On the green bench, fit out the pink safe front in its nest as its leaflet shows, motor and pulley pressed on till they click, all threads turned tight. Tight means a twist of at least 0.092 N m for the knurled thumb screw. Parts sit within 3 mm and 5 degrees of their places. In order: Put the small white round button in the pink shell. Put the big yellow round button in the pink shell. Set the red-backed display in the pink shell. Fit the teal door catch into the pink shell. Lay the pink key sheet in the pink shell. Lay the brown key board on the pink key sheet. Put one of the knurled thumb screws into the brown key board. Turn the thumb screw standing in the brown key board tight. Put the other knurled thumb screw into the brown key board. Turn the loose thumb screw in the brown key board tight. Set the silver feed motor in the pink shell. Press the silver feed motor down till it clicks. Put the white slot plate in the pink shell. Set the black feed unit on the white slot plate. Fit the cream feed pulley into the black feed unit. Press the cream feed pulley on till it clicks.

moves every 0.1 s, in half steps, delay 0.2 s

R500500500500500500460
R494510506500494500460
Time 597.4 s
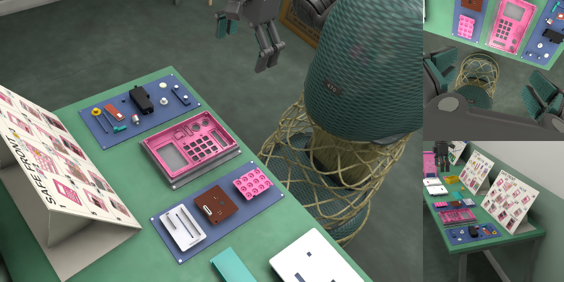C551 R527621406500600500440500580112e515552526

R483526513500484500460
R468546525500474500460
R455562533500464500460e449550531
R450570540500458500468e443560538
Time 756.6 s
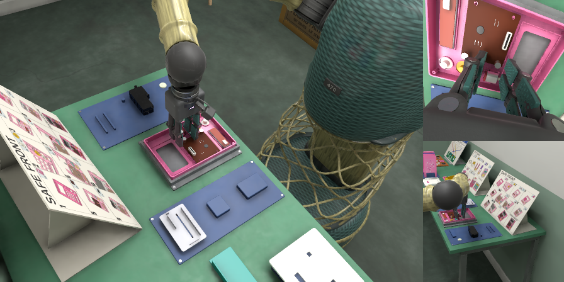C551 R498690408501600499419500441034e475605524

R499492502481502487500
R497496501478502484500
R500498500479500487500
Re494530530
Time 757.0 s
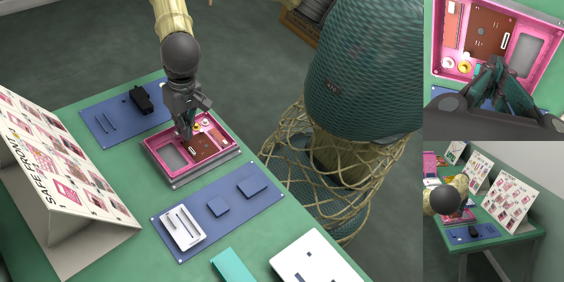C551 R498688408510598486419500442000e474609533

R502506501
R501510498
R500512500
R500514500
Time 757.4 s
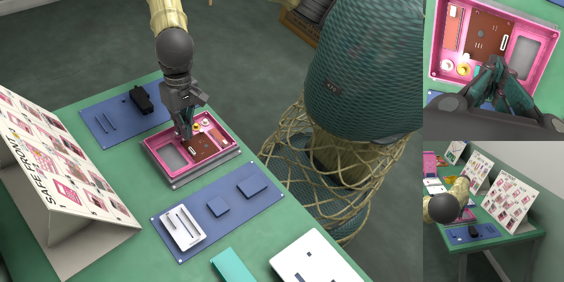C551 R498689408512598483419500442000e473613536

R500520500
R500526500
R500530500
hold
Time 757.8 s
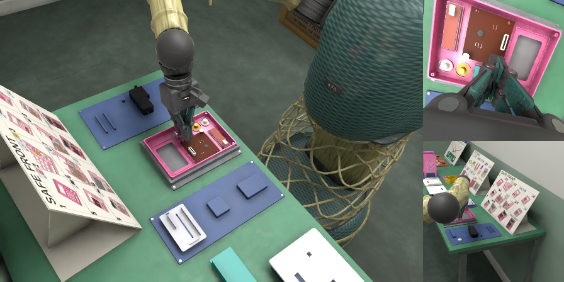C551 R498689408511598483419499442000e474613536

hold
R500516500
R500504500
R500490500
R501476498
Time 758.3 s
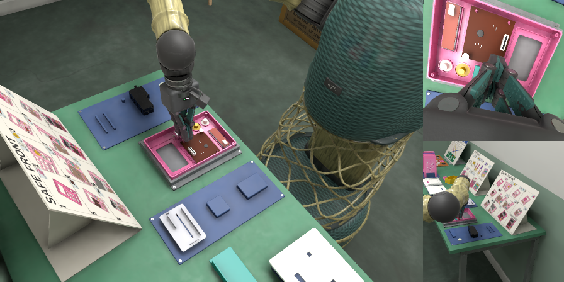C551 R498689408512598483419500442000e474612536

R502460488
R501456471502500501540e503476472
R500472439505500504540e498476430
R499490411509500505540e498476394
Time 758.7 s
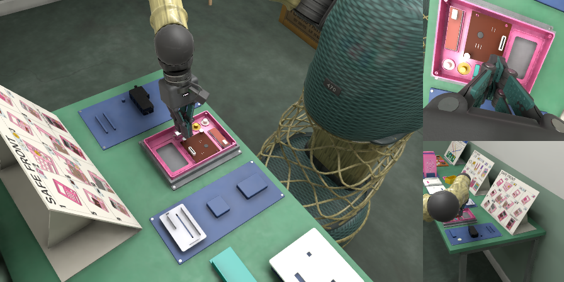C551 R498683406512598483419500442000e475609534

R500500399511500506538e501476378
R501500397508500507500e508480378
R500498399508500509500e513482380
R499500398508500507500e517488381
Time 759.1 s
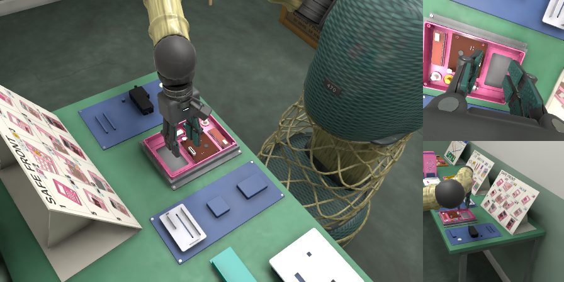C551 R498681388508599489419501442052e475604509

R499500396508500507500e523490383
R500500399508500507500e526496384
R501500403508500509500e530500392
R500502413506500508500
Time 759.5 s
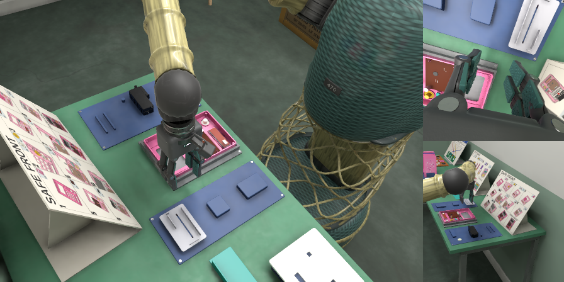C551 R498681366504600496419501441052e480602483

R499514441
R498524470501500503500
R497520490
hold
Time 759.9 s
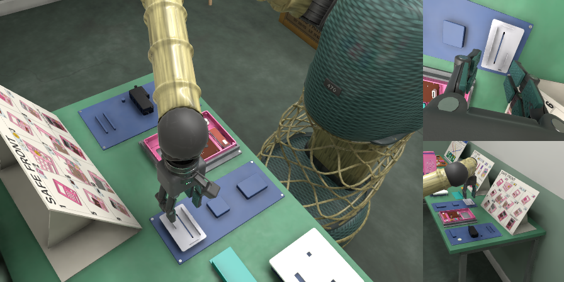C551 R498683350500600500419500441052e485604468

hold
hold
R500518500498500499497
R500534500
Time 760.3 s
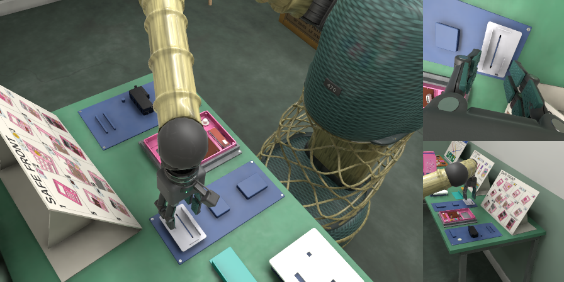C551 R498685349499600500419500441052e485604467

R500536500e492520497
R501526498e494516498
R503514499e496510499
R502504501
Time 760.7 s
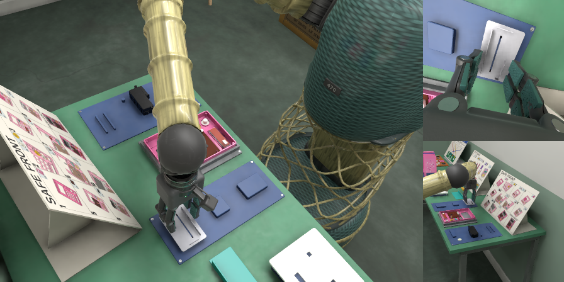C551 R498691349500600500419499441049e484607467

hold
R500498500499500502492
hold
hold
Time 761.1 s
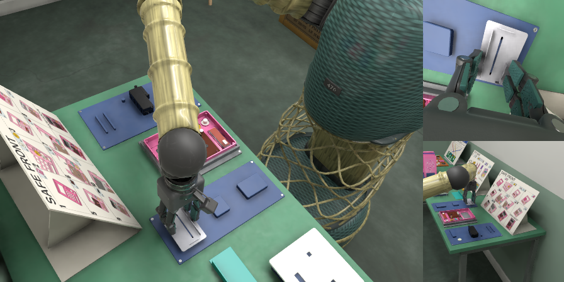C551 R498692349499600499419499441049e484608467

R500500500
R500500500500500500492
hold
hold
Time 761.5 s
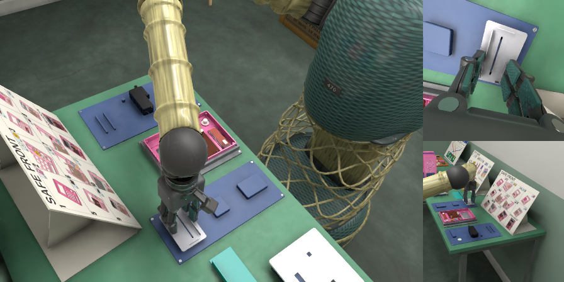C551 R498692349499600499419499441038e484607467

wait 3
R500486500
R499474502
R498468518
R495472539
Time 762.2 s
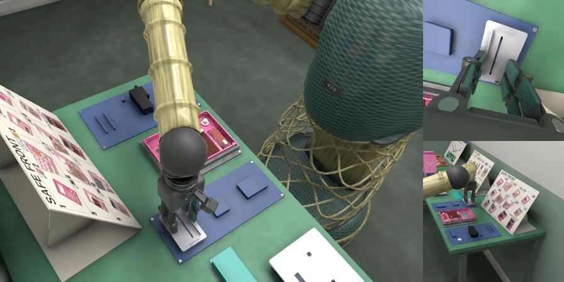C551 R498690349499600499419499441038e484606467

R490484568501500498500e480490565
R484494590e473498586
R483500600e476494595
R483500600e480494597
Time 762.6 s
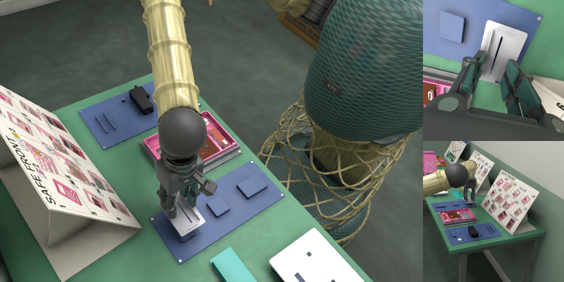C551 R496685360499600499419499441038e481603481

R485498600e484496598
R483502600503502499500e486500597
R484502596e489502594
R486504586e495502585
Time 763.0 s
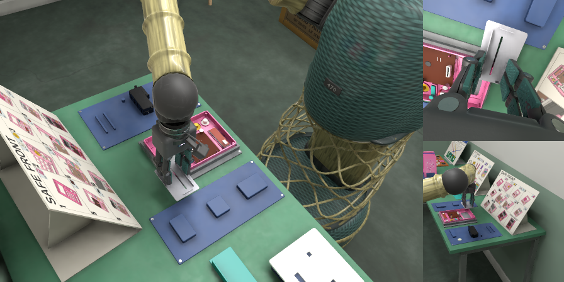C551 R492685382499600499419499441038e477602502

R491514558e495508558
R494524530
R499520510
hold
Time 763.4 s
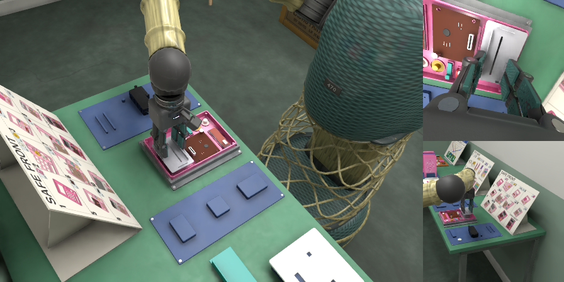C551 R489687397500600499419499442038e475604515

hold
hold
R499504497
R500508500499500502500
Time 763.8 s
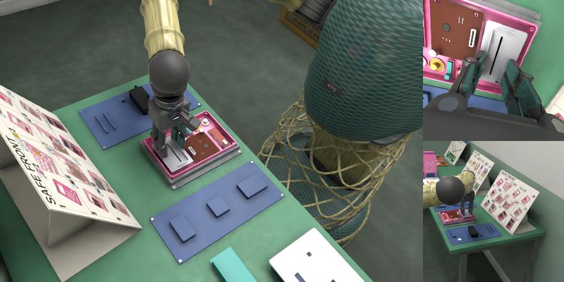C551 R489689398500600500419500442038e475604515

R500510500
R500510500
R500510500
R500510500
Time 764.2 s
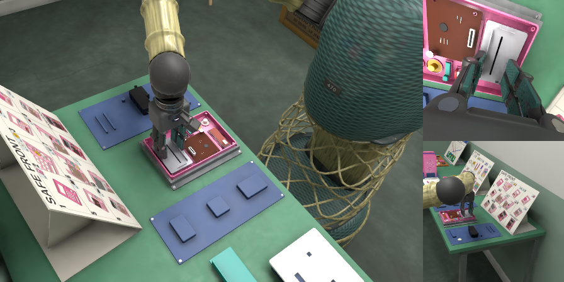C551 R489691398499600499419499442038e475604515

R500506500
R500508500
hold
hold
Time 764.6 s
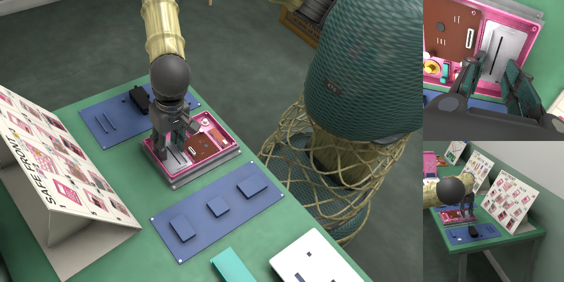C551 R489692398498600499419498442038e475604515

hold
R500504500
R500504500503498499500
hold
R502504501
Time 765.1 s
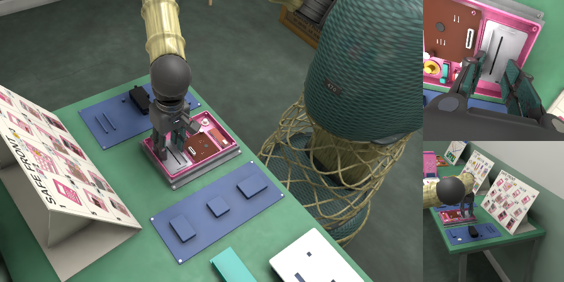C551 R489692398498600499419498442038e475604515

hold
hold
R502506501
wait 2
R500504500
hold
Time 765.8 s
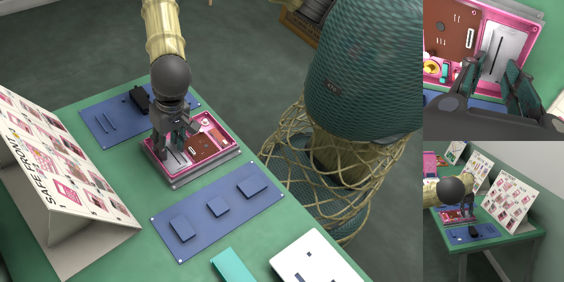C551 R489692398498600499419498441038e475604515

hold
R502504501
hold
hold
R502506501
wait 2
R500500500
